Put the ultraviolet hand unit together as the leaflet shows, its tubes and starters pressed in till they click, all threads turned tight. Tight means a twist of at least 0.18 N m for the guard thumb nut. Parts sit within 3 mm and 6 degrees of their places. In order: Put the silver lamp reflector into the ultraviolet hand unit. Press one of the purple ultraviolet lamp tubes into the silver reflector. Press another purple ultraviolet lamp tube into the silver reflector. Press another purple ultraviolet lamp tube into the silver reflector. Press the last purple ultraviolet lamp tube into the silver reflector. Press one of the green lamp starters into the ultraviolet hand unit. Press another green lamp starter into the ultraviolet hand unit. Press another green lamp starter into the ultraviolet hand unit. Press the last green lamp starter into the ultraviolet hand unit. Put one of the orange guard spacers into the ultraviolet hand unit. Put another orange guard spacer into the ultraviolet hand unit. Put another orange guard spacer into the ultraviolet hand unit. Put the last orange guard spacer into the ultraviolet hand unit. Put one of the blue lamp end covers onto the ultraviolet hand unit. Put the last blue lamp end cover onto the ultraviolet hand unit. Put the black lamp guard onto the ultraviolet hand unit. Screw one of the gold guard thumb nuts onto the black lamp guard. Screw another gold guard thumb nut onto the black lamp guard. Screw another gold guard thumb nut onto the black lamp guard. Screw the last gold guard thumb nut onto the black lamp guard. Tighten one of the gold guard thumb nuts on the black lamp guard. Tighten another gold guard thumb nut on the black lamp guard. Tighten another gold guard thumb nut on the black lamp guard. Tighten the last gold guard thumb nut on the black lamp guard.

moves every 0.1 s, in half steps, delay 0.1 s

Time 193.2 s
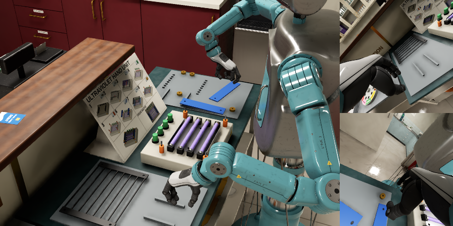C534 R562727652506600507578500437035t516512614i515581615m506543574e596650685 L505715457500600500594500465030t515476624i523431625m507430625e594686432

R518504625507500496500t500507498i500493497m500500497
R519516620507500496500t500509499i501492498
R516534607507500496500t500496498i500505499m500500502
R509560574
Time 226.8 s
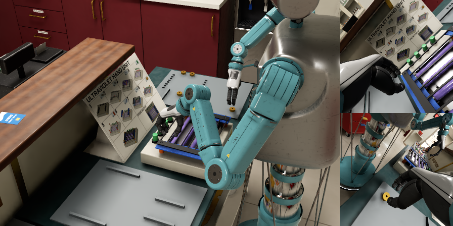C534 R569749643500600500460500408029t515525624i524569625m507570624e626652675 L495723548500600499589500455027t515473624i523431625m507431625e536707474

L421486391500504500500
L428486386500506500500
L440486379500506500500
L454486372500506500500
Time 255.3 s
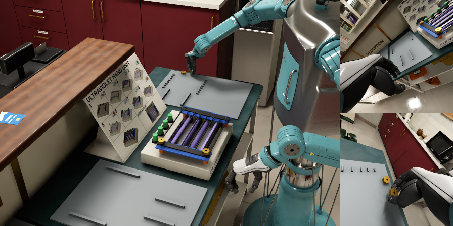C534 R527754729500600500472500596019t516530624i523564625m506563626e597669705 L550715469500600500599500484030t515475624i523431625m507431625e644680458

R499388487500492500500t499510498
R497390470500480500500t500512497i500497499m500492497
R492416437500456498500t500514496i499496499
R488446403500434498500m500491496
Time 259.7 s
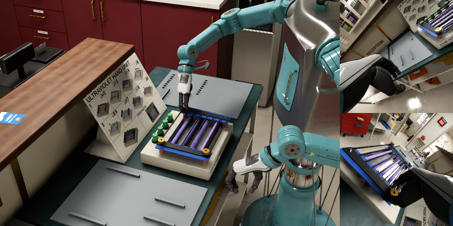C534 R513736614500600500468500405018t515530624i524563624m506563625e570671684 L550715469500600500599500484030t515475624i523431625m507431625e644680458

R502504500500564500500
R500502500500560500500
R500502500500556500500t501513496m500489495
R500502500500546500500
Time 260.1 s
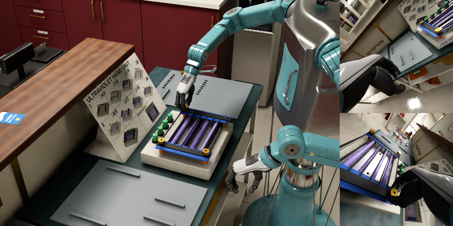C534 R514736614500600500432500427018t514530624i524563624m506563625e573672687 L550715469500600500599500484030t515475624i523431625m507431625e644680458

R500502500500536500500t501510498i499498500m500492497
R500502500500522500500t500504499i500499500m500497499e501506496
R500500500500512500500t500499500i500501500m500501500
Ri500502500m499501500
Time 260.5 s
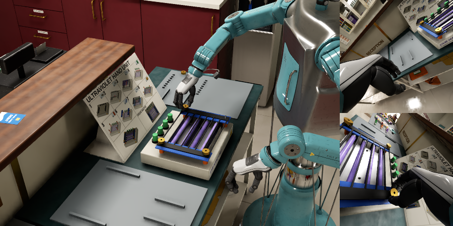C534 R513736614500600500415500447019t514529624i524563625m507563625e574676687 L550715469500600500599500484030t515475624i523431625m507431625e644680458

R500496502500504500500t500501500i500501500m499499500
R502470511500504500500t500501500m499500500
R502444527500508500500t500497500i500503500m500503500
R502450570500518500500t501495500i500506500m501507500
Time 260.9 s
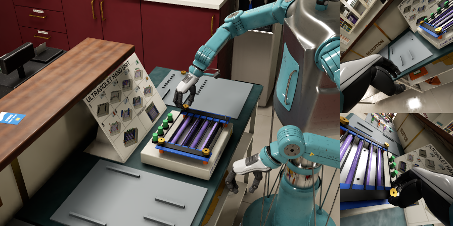C534 R514734615500600500413500451022t514528624i524566625m506565625e575675687 L550715469500600500599500484030t515475624i523431625m507431625e644680458

R502476612500530500500t501495500i500505500m501506500
R503494634500536500500
R504500639500536500500
R504500639500536500500i500500501e560460551
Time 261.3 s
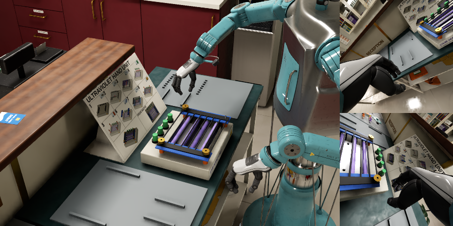C534 R514727635500600500405500468032t515523624i524570625m507571625e584669699 L550715469500600500599500484030t515475624i523431625m507431625e644680458

R503500636500536500500
R503500636500536500500
R504502639500536498500
R504500639500536498500
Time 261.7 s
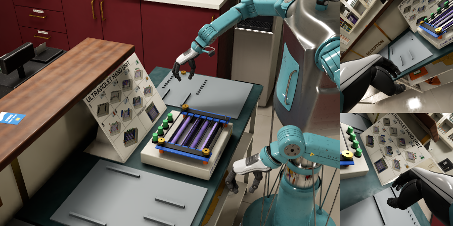C534 R515728663500600500400500493032t515523624i524570626m507571625e596661708 L550715469500600500599500484030t515475624i523431625m507431625e644680458

R505500637500536500500
R503498636502538500500
R502500638502538500500
R505500637502536500500
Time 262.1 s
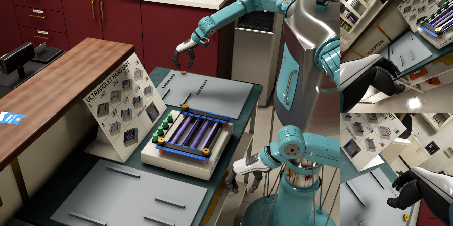C534 R515727692500600500402500520032t515523624i524570626m507571625e604655712 L550715469500600500599500484030t515475624i523431625m507431625e644680458

R505502637500536500500
R504512632500534500500
R502528622502532500500
R502556587502524500500e476524488
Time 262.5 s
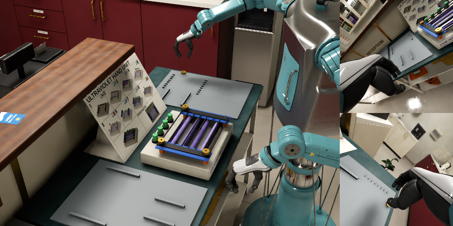C534 R516728721500600499410500544032t515523624i524570626m507571625e606654713 L550715469500600500599500484030t515475624i523431625m507431625e644680458

R500580551502514500500e467536482
R499586520
R501580506
R500548500
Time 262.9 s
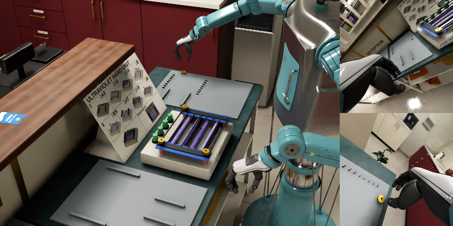C534 R516742734500600500416500555032t515523624i524570626m507571625e600661710 L550715469500600500599500484030t515475624i523431625m507431625e644680458

R499518498
hold
hold
R500500500
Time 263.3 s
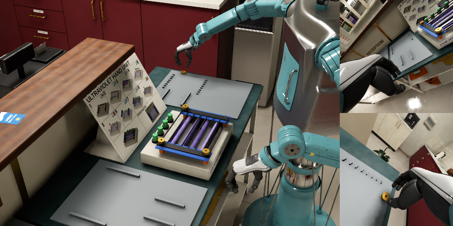C534 R516749734500600500416500555032t515523624i524570626m507571625e598665708 L550715469500600500599500484030t515475624i523431625m507431625e644680458

hold
hold
R500526500500502500500
R499550498
R499556498
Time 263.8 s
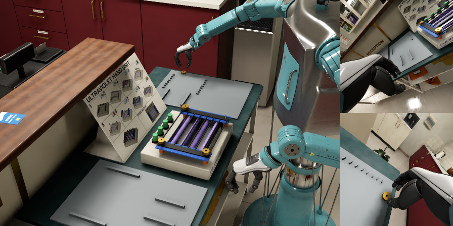C534 R516752734500600500417500555032t515523624i524570626m507571625e598666707 L550715469500600500599500484030t515475624i523431625m507431625e644680458

R500544500t500502500i500496500m500497500
R500526500t500504500i500494500m500495500
Rt500504500i500493500m500495500
Rt500504501m500495500
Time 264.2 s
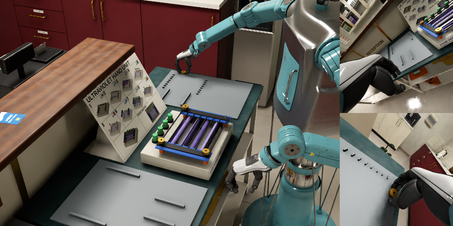C534 R516760734500600500417500555026t515525624i524566626m507568625e594672703 L550715469500600500599500484030t515475624i523431625m507431625e644680458

Rt500504501m500496500
Rt501501499i499497499m500499499
Rt501507497i499494498m500497498
Rt501511497i499492498m500496498
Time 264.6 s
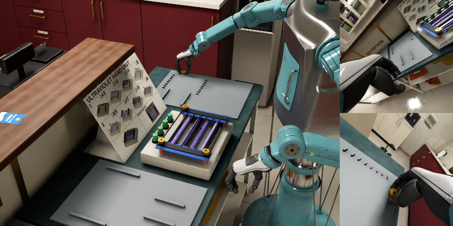C534 R516760734500600500417500555021t515527625i524563626m507564625e594672703 L550715469500600500599500484030t515475624i523431625m507431625e644680458

R500498500t501513497m500495499
R500482500t502513497i499492498m499495499
R500460500t502515496i498490497m499493498
R500428500t502513496
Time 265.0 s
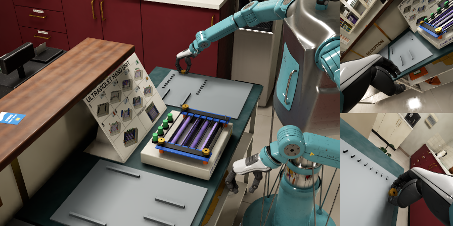C534 R516757734500600500417500555019t515529624i524563626m506563625e595671704 L550715469500600500599500484030t515475624i523431625m507431625e644680458

R500404498t502512497m500495498
R505388489498494500500t501511497i499492498m500496499
R509388469498484500500t501510498m500497499
R518412434500464500500i499493498
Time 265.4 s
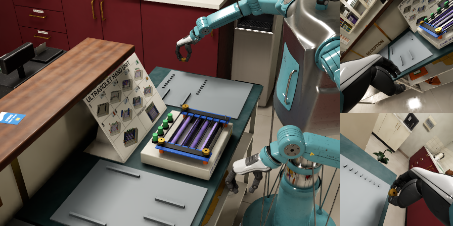C534 R516737732500600500415500553019t515528624i524562626m506562625e602660710 L550715469500600500599500484030t515475624i523431625m507431625e644680458

R525444401500446500500t501509498m500497499
R532476380498436500500t501507498i499494498m500498499
R534494374498434500500t501506499i499495499m500499500
R534502372499434498500t501505499i499496499
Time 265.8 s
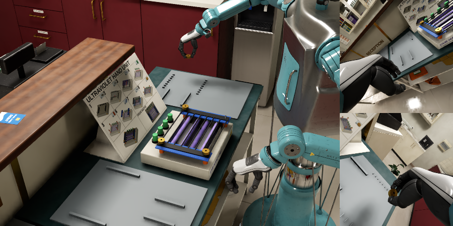C534 R522727712500600500402499518019t514527624i525562626m506562625e611650715 L550715469500600500599500484030t515475624i523431625m507431625e644680458

R534504372499432498500
R535502371498432500500m500499499
R535502371498432500500t501505499
R535502371498432500500t501504499i499496499
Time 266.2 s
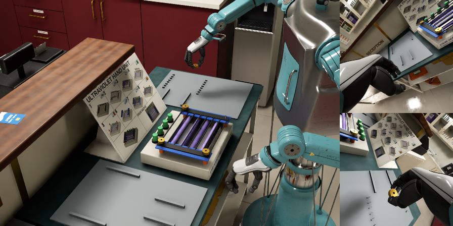C534 R529727686500600501404500471020t514527624i524562626m506563625e614648715 L550715469500600500599500484030t515475624i523431625m507431625e644680458

R533502370498432500500t501505499
R532502372498432500500t501506499e465522492
R532500372498432500500t502508498i499495498e456528487
R532500372500432500500m500498499
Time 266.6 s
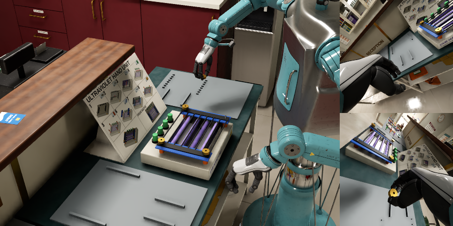C534 R537727659500600500430500429020t514527624i524562626m506563625e609652714 L550715469500600500599500484030t515475624i523431625m507431625e644680458

R534502372500432500500
R534500374498434500500t501509498i499493498m500497499
R534500374498434500500t501512497i499492498m500496499
R534500374500434500500t501513497
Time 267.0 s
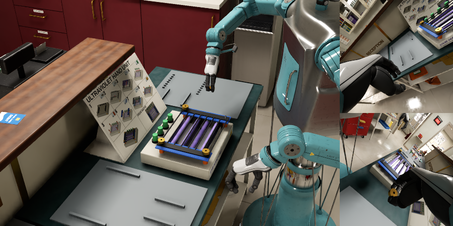C534 R544727633500600500471500404019t515528624i524562626m506562625e597660709 L550715469500600500599500484030t515475624i523431625m507431625e644680458

R534500374500434500500
R531500376500434498500t502511498e409540417
R530502382500438498500t502509498i498493498m500497499e413532409
R523514411500454500500t501508498
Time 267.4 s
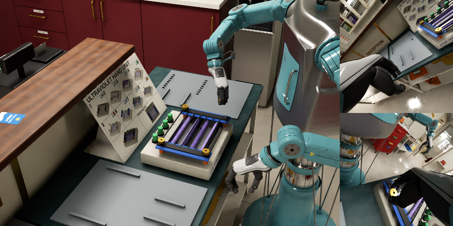C534 R551727607500600500519500402019t515528624i525562626m506562625e579671694 L550715469500600500599500484030t515475624i523431625m507431625e644680458

R517526446498472500500t501506498i499494498m500498499
R507522477498486500500t501505499i499495499m500499500
Rt501505499
Rt501508499
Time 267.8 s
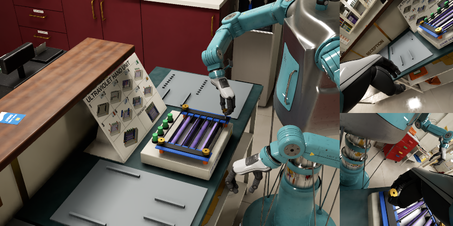C534 R554731597500600500537500407020t515527624i524562626m506562625e571675682 L550715469500600500599500484030t515475624i523431625m507431625e644680458

R500500500t501507499m500498499
Rt501506499
Rt501505499m500499499
Rt501504499i499496499
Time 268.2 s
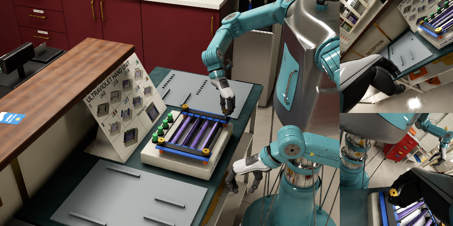C534 R554731597500600500537500407020t515528625i524562626m506562625e571676682 L550715469500600500599500484030t515475624i523431625m507431625e644680458

Rt501503499m500501500
Ri500497499
hold
Rt501507499i499495499m500498500
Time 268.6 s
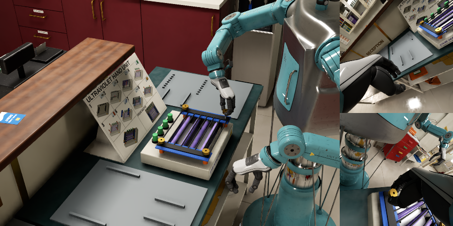C534 R554731597500600500537500407021t515527624i524562626m506563625e571676682 L550715469500600500599500484030t515475624i523431625m507431625e644680458

R500504500t501509498i499494498m500496499
R500514500t501509498
R500522498t501508498m500498499
R500522498502502500500t501507498
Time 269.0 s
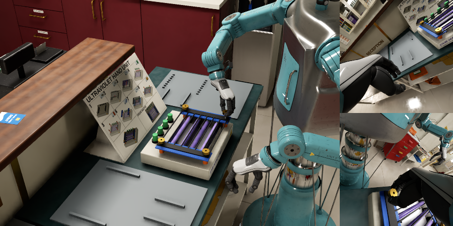C534 R554733597500600500537500407019t515528624i524562626m507562625e571676682 L550715469500600500599500484030t515475624i523431625m507431625e644680458

R500514500t501506499i499495499
R500506500
Rt501508498
Rt501507498
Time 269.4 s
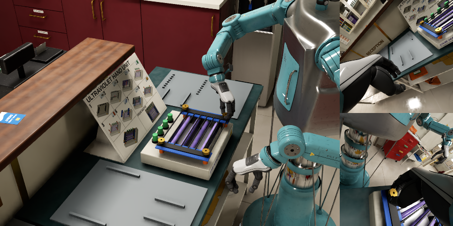C534 R554736596500600501536501407020t515528624i524562626m507563625e571677681 L550715469500600500599500484030t515475624i523431625m507431625e644680458

Rt501506499m500499500
Rt501505499
hold
Rt501505499i499496499
Rt501504499
hold
Rm500499500
hold
R500498502
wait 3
R500502502
R500504502500502500500
R500504502500514500500
R500502502500528500500
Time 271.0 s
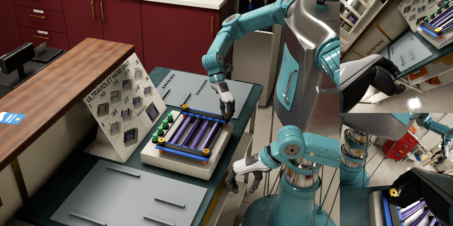C534 R554736596500600500536500407020t515528624i524563626m507563625e571678682 L550715469500600500599500484030t515475624i523431625m507431625e644680458

R500502502500540500500
R500502502500550500500i499495498m500498499
R500502502500560500500
R498502501500564500500t502505499
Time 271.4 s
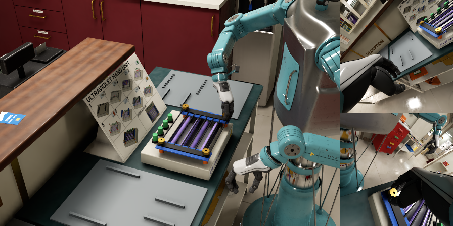C534 R554736597500600500510500401020t514528624i524563626m507563626e575678685 L550715469500600500599500484030t515475624i523431625m507431625e644680458

R498502501500562502500t502507499i499494499m499497499
R500502502500556502500t502509498i499493498m499496498
R500500502500546500500t502510498i499492498
R498502501500536500500t501507499i499494498m500497499
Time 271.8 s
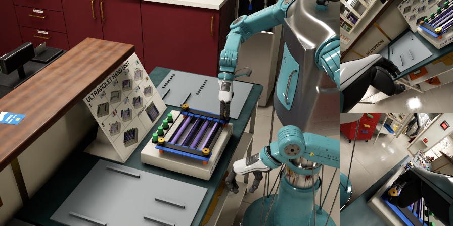C534 R554736597500600500468500405019t515528624i525563626m506563625e582683688 L550715469500600500599500484030t515475624i523431625m507431625e644680458

R500502500500522500500t500502500i499498500m500499500
R500500500500510500500t500499500i500501500m500501500
R500500502500504500500t500499500i500502500m500502500
R500496500t500498500i500502500m500503500
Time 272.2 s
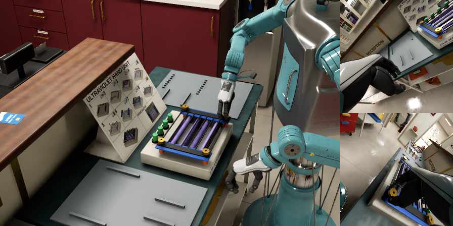C534 R554736597500600500451500413020t515528625i525563626m506563625e585686688 L550715469500600500599500484030t515475624i523431625m507431625e644680458

R502474500500498500500t500497500i499502500m500503500
R502450499500488500500t500496500i499504500m500504500
R507454496500460500500t500498499i500504499
R514472493500432500500t501500500i500504499m500503500
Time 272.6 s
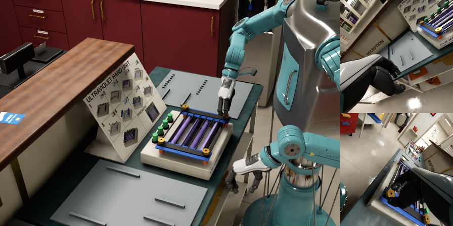C534 R554731597500600500453500412027t514525624i524566626m506567625e583684688 L550715469500600500599500484030t515475624i523431625m507431625e644680458

R516490492500416500500
R518496492500410500500i500501500
R519498490500408500500
R518500492500406498500i500499500
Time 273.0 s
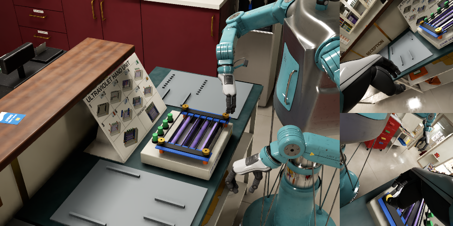C534 R557727595499600501507501400030t515524624i524570625m506569625e575676687 L550715469500600500599500484030t515475624i523431625m507431625e644680458

R520500492500406498500
R521500491498406500500
R519500490500406500500
R518500492500408500500
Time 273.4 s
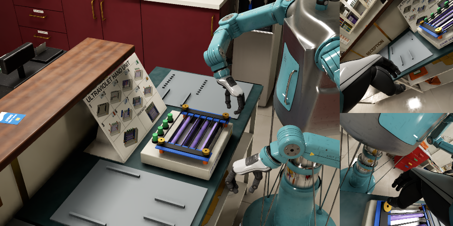C534 R561727594500600500568500426030t515525624i524569625m506569625e566675676 L550715469500600500599500484030t515475624i523431625m507431625e644680458

R518498492500412500500
R516500493500422500500e469488433
R509500496502452500500
hold
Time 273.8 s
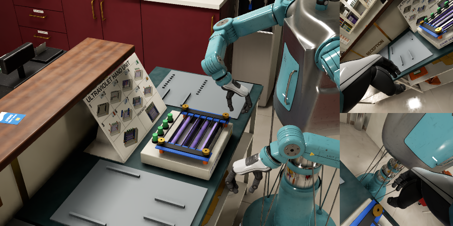C534 R565727592500600499598500480030t515525624i524569625m506569625e558674661 L550715469500600500599500484030t515475624i523431625m507431625e644680458

R500502500500498500500
hold
R500500498
hold
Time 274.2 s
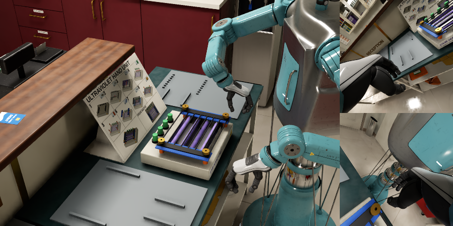C534 R565727592500600500599500488030t515525624i524569625m506569625e557673659 L550715469500600500599500484030t515475624i523431625m507431625e644680458

hold
R502500500
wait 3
R500496500 L500496500
R500484498e511504496 L500484500e500490502
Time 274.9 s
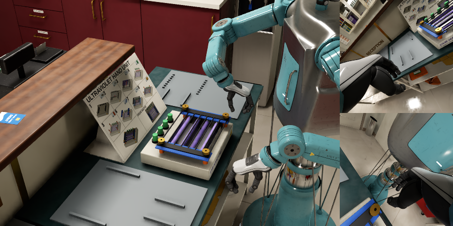C534 R566727592500600500599500488030t515525624i524569625m506569625e557673659 L550715469500600500599500484030t515475624i523431625m507431625e644680458

R500468498e522498495 L500468500e499476504
R500454500e524484493 L502454500e500464502
R500446502e518474494 L502444500e498458500
R500448500e515470495 L500448500e499458498
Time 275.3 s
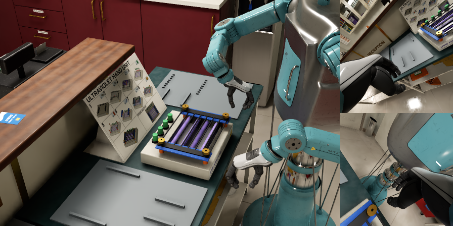C534 R566721592500600500599500488030t515525624i524569625m506569625e561672658 L550709469499600500599501484030t515475624i523431625m507431625e644676459

R500456500e514468495 L498456500e500460500
R500458500e514468495 L500458500500500500500e500460500
R500458500e514468495 L500456500e500460500
R500458500e512468495 L500458500e500458500
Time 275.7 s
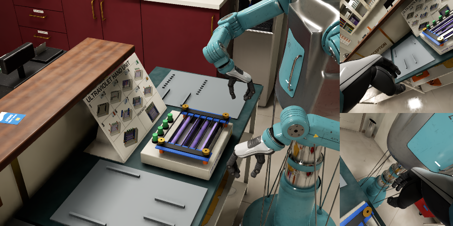C534 R566711592500600500599500488030t515525624i524569625m506569625e564665657 L550699469499600500599501484030t515475624i523431625m507431625e644667458

R500460500e512468493 L500460500e500460500
R500464500e514472493 L500466500e500462502
R500476500e516478493 L500476500e501468504
Re512492495
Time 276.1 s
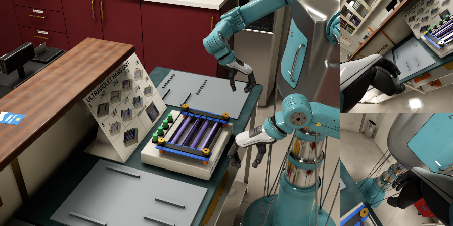C534 R565702592500600500599500488030t515525624i524569625m506569625e566659655 L550690469499600500599501484030t515475624i523431625m507431625e644659458

hold
hold
L498498500
hold
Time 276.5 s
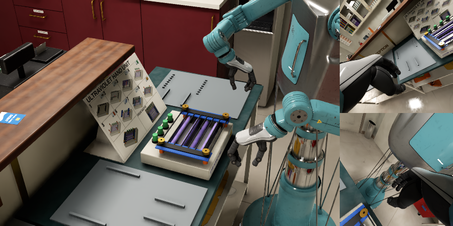C534 R565701592500600500599500488030t515525624i524569625m506569625e568658655 L550689469499600500599501484030t515475624i523431625m507431625e644657459

hold
B502503494
B506508482
B511515466
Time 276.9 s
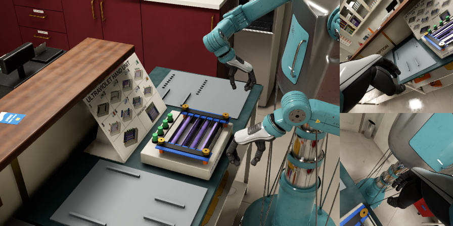C534 R565701592500600500599500486030t515525624i524569625m506569625e568658655 L549689469499600500599501483030t515475624i523431625m507431625e643657458

B515521451
B519526440
B521529434
B522530432
